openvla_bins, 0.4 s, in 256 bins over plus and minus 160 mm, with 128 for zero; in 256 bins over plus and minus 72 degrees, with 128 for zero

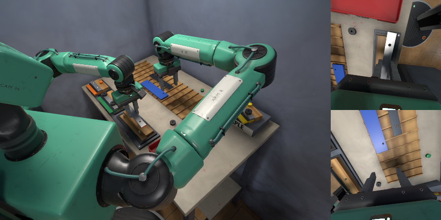R 17 -116 899, 10 73 68, 86 -40 31, 61. L -132 11 788, 8 72 69, -81 44 -38, 21. Base. Camera 652, -9 -72 -68

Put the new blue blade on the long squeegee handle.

128 128 128 128 128 128 140 128 128 128 128 128 128 28 128 129 132
